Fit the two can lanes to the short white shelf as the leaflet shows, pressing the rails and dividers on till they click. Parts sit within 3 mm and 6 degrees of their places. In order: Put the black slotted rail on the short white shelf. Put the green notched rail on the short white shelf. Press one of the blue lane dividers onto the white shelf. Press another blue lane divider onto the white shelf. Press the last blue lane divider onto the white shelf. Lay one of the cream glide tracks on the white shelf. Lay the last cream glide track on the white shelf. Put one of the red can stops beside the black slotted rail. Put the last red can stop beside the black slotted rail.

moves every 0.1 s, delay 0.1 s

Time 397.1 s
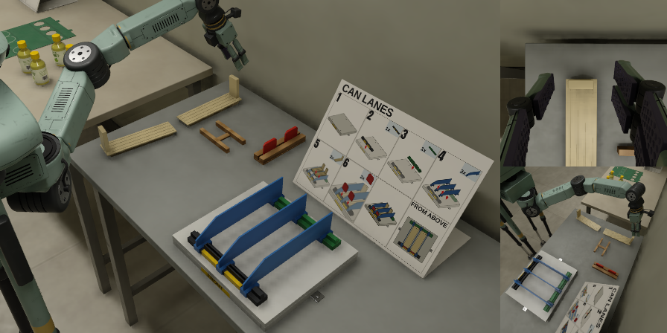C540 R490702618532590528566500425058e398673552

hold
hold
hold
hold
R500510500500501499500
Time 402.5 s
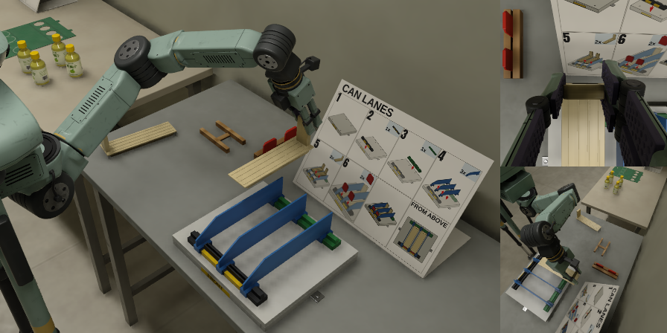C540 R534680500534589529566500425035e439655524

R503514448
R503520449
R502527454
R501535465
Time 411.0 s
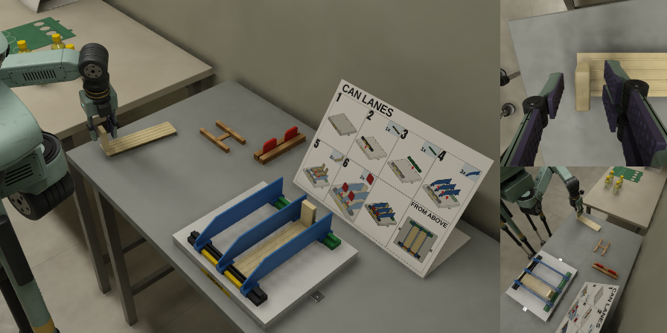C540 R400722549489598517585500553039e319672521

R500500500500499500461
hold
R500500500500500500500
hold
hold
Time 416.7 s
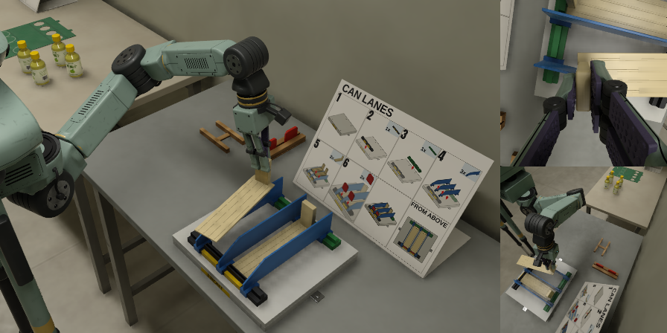C540 R511691479515598488439500421012e434666536

R525531504500512499500
R515533502500507499500
R505526501
R500513500
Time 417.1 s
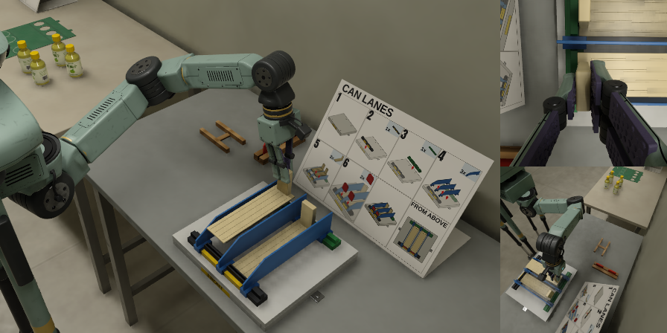C540 R522702481513598485425500434012e441673533

R499504500499500500500
hold
hold
R500503499504500502500
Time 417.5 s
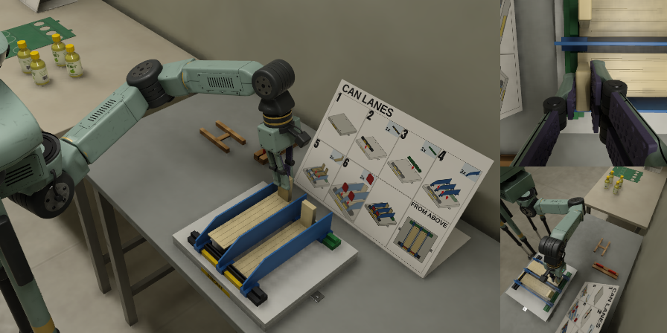C540 R522705481514598485425500434012e440675535

R500506498507500502500
R501507497507500502500
R500507499504500501500
R499507498502500500500
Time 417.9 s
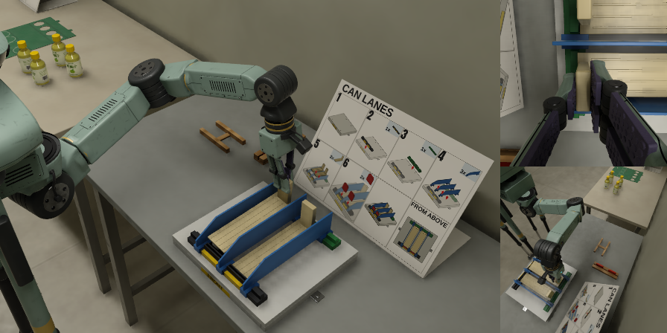C540 R522707480512599491425503434012e442673532

R498507498
R498506499500500501500
R500506500499499502500
R501507501498498503500
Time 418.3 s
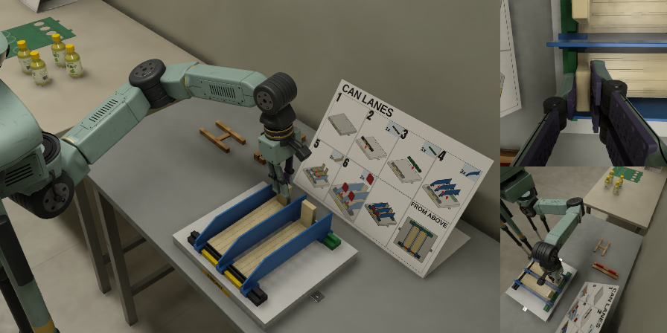C540 R521710479512599494425505434012e442674532

R502507501497498503500
R502505499
R502502498498501500500
R501501500497501498500
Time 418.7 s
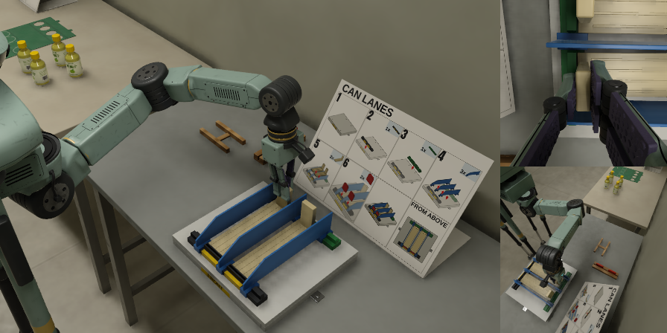C540 R522713480509599491426501433012e444676532

R499502502495500497500
R497502503495500496500
R497502503496500497500
hold
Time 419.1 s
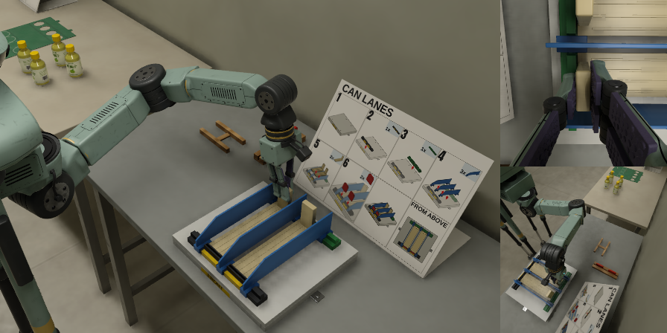C540 R522713480513598486425500434012e441679535

R499501501500500500500
R500501500
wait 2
R500500500
R499500500500500500515
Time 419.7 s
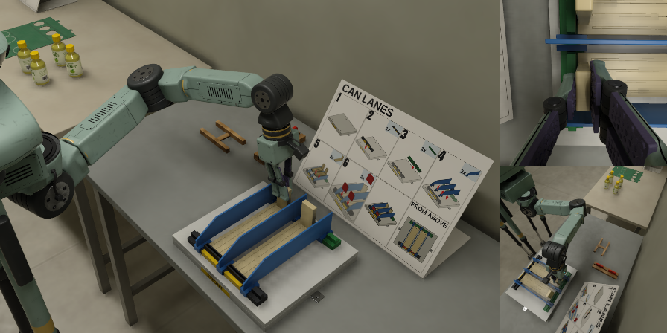C540 R521713480514598484425500434012e440679537

hold
hold
hold
hold
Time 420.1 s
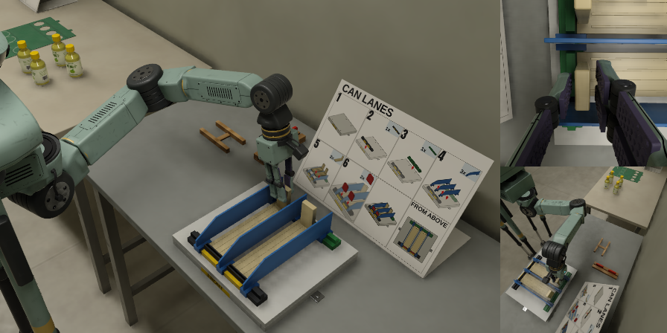C540 R521714480514598484425500434027e439679537

hold
R500486500
R501474502500499500500
R502474512499493499500
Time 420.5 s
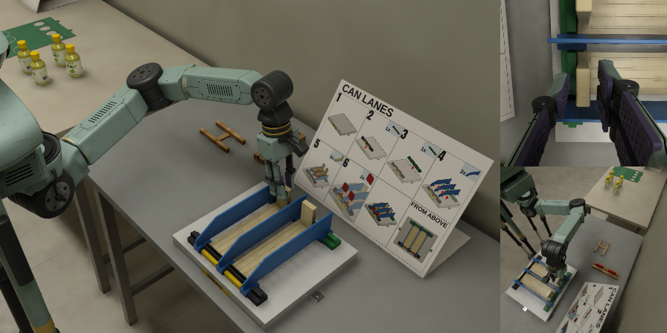C540 R521710481514598484425500434027e439678536

R503483525499487499500
R504491532498483498500
R504495531498482498507
R504497532499481498500
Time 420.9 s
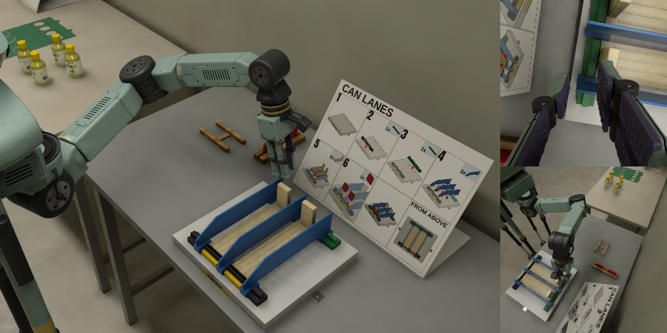C540 R523703491519597485440500420028e436674538

R504498533499481497500
R504499533499481497500
R504499532499482497500
R505499533499481497500
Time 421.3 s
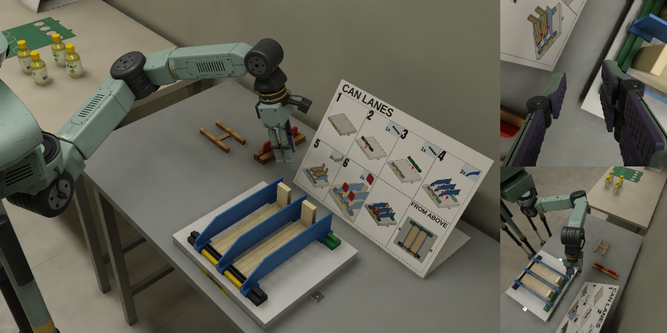C540 R524702505526596490464500407034e430673541

R504500532499481497500
R504500532500482497500
R504500533500482497500
R504500532500482497500
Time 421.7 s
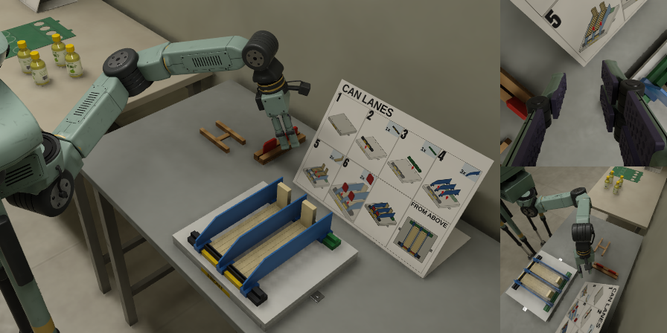C540 R526702519532595497491500400034e425673544

R504501532501482497500
R504501533501481497500e496499502
R504502532501481497500e497501502
R504503533501481497500
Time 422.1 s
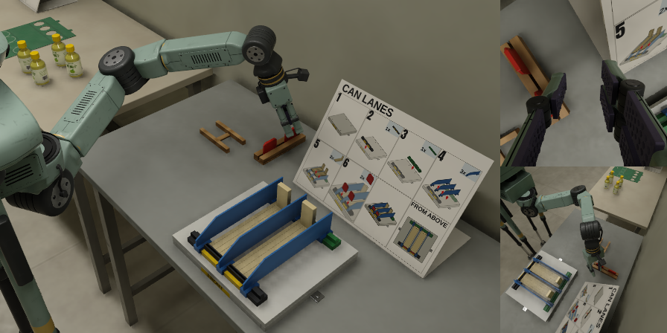C540 R528702531535593505515500401034e422672545

R503504533501482497500
R503505533501482497500
R503507532502482497500
R504510532502482498500
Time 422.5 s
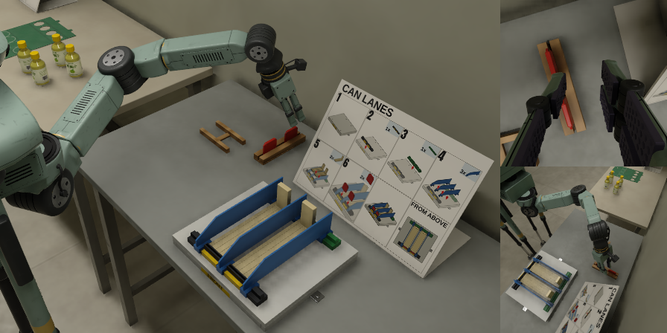C540 R530704547536592518545499411034e421672545

R504514530502483498500
R502519523502487498500
R501521515501491499500
R501513507
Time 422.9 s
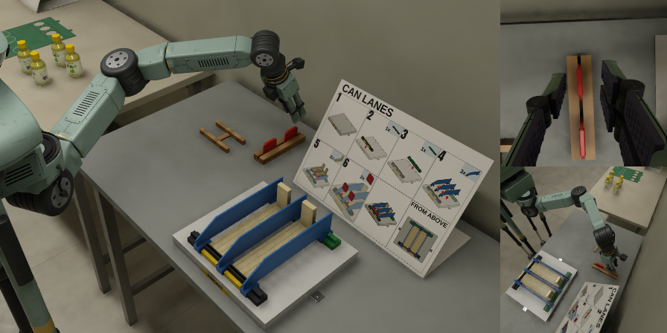C540 R531711558534590527563500422034e422673545

hold
R500500499
hold
R500502500
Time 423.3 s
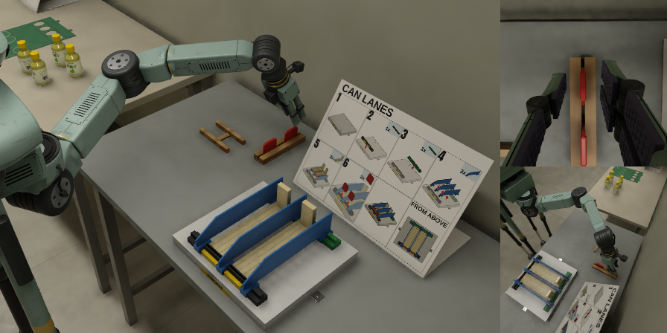C540 R531714559533590528565500424034e422675546

R500508500501500499500
R500515500
R500521500
R499523501500499500500
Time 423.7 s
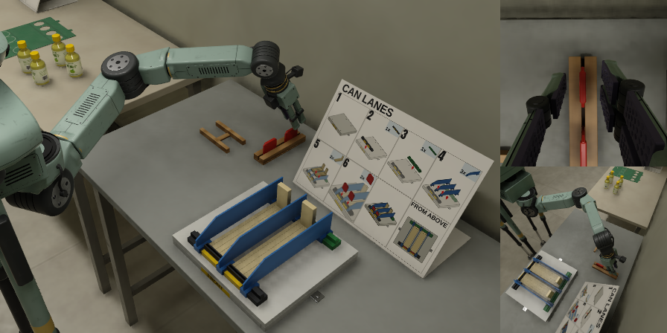C540 R531718559534590529565500424034e422676546

R499523501
R500518500
R500514500
R500510500
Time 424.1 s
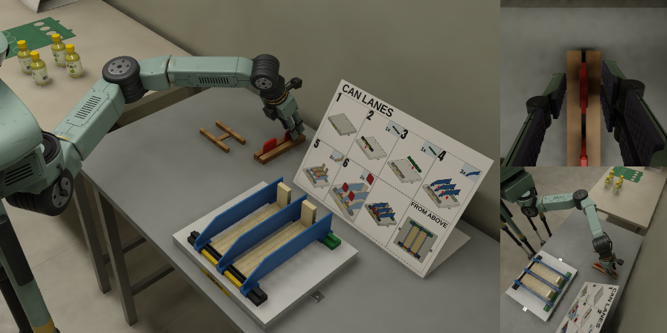C540 R531727559533590529566500425034e421680548

R500505500
hold
hold
R500500499500500500466
hold
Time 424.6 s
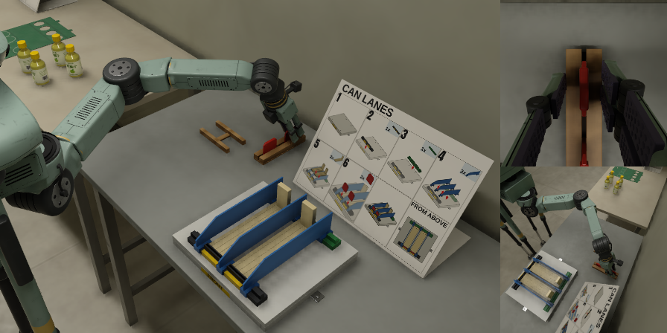C540 R531729560533590529566500425034e421682548

hold
hold
hold
hold
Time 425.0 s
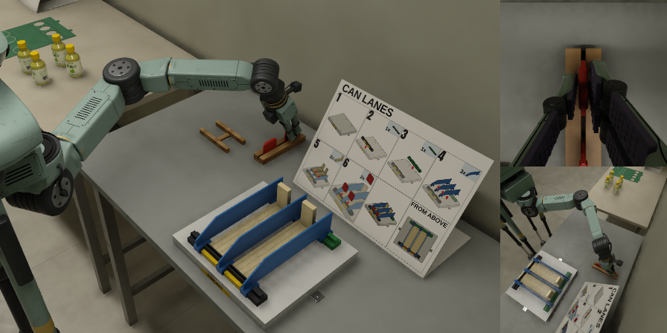C540 R531729559533590529566500425008e421682548

hold
hold
hold
hold
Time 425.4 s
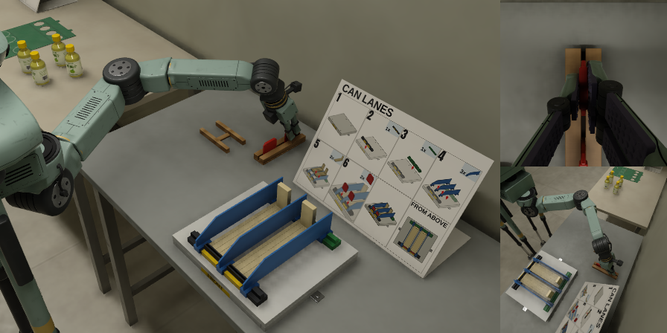C540 R531729559533590529566500425007e421682548

hold
hold
R500485500
R500470499500501500500
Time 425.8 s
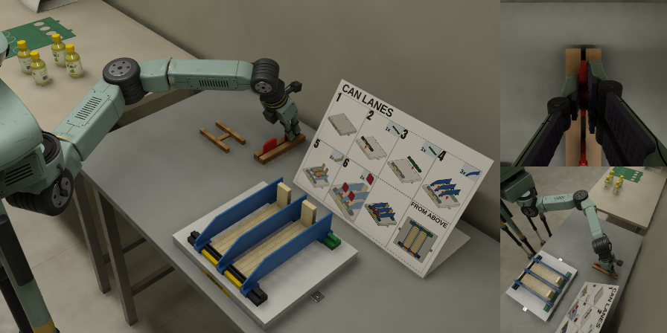C540 R531728559533590529566500425006e421682548

R498456495500502500500
R496452489500504501500
R494452479501507501500
R492457468501511501500
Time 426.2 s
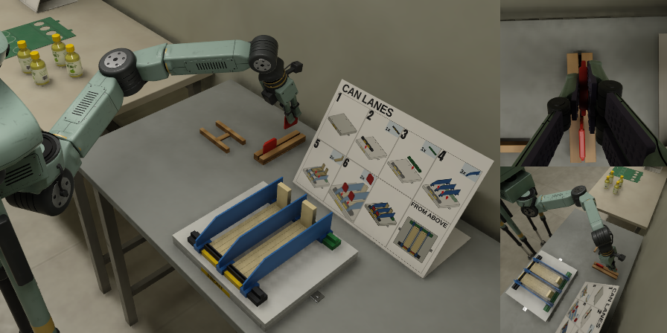C540 R530709556535590528562501422006e421674546

R489466460502514501500
R487473454502516502500
R485481449502517502500e493494500
R485487447502518502500e499509504
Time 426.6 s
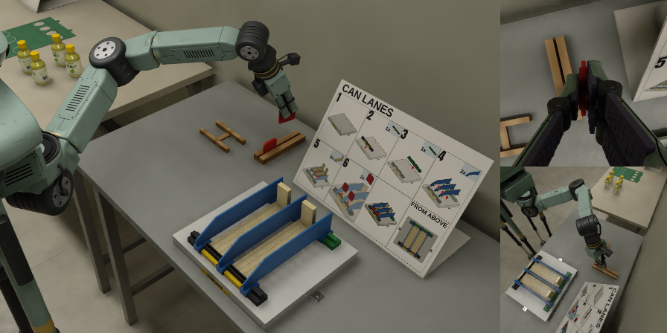C540 R525696538538589523545504411006e417666544

R485492446502519501500e501511504
R485495446502519501500
R484498446502518501500
R484499444502519501500
